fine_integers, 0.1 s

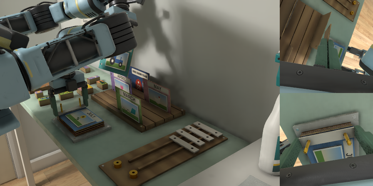R 377 79 824, 0 1 -100, 100 1 0, 103. L 565 -10 1031, -23 -54 -81, -91 -17 37, 1. Base. Camera 40 -853 1278, 52 76 -39, 81 -58 -5
37722,7888,82400,-22051,-22335,-110,10344,56501,-961,103101,20196,-15154,1949,69,0,0,0

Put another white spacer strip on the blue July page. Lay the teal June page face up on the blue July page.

37703,7894,82187,-22055,-22329,-123,9774,56485,-967,103173,20191,-15155,1955,0,-11,-5,0
